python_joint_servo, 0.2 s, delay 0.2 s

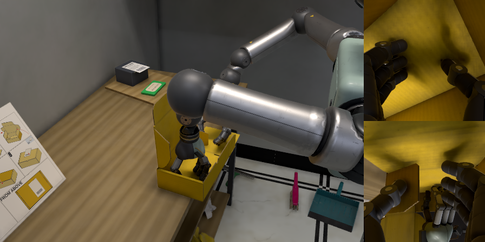R joints 96 65 -118 113 -32 17 -32, 491 -173 42, 11 66 -74, -99 16 -1, 45, tips 0 -33 145, 23 30 147, 0 30 146, -23 30 147. L joints 105 9 -120 95 -61 12 41, 501 18 21, 0 0 -100, 70 71 0, 44, tips 0 32 145, 23 -30 147, 0 -30 147, -23 -30 147. Torso joints 688. Base. Camera 201 864 799, 30 -79 -54, -94 -35 -2
right.servo_j([1.677, 1.131, -2.067, 1.970, -0.561, 0.297, -0.552])
right.gripper.move(0.045)
right.move_thumb(0.000, -0.033, 0.145)
right.move_index(0.023, 0.030, 0.147)
right.move_middle(0.000, 0.030, 0.146)
right.move_ring(-0.023, 0.030, 0.147)
left.servo_j([1.825, 0.149, -2.091, 1.665, -1.068, 0.211, 0.723])
left.gripper.move(0.044)
left.move_thumb(0.000, 0.032, 0.145)
left.move_index(0.023, -0.030, 0.147)
left.move_middle(0.000, -0.030, 0.147)
left.move_ring(-0.023, -0.030, 0.147)
torso.move(0.688)
base.move(0.000, 0.000, 0.000)

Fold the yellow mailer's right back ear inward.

right.servo_j([1.776, 0.880, -2.061, 2.168, -0.759, -0.219, -0.220])
right.gripper.move(0.044)
right.move_thumb(0.000, -0.032, 0.145)
right.move_index(0.023, 0.031, 0.147)
right.move_ring(-0.023, 0.031, 0.147)
left.servo_j([1.805, 0.147, -2.100, 1.648, -1.050, 0.211, 0.706])
left.gripper.move(0.048)
left.move_thumb(0.000, 0.034, 0.146)
left.move_index(0.023, -0.033, 0.148)
left.move_middle(0.000, -0.031, 0.147)
left.move_ring(-0.023, -0.031, 0.147)
torso.move(0.687)
